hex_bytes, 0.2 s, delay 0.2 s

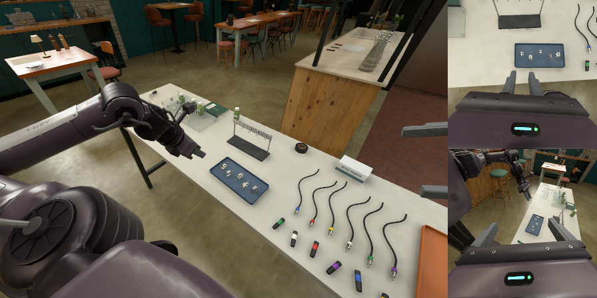R 314 211 203, -85 38 37, 33 -16 93, 110. L -84 421 438, 41 82 39, 66 3 -75, 26. Camera 607, 0 68 73, 100 0 0

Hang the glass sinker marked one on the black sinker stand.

800800800800800800000840878A1D7CA775833C2F
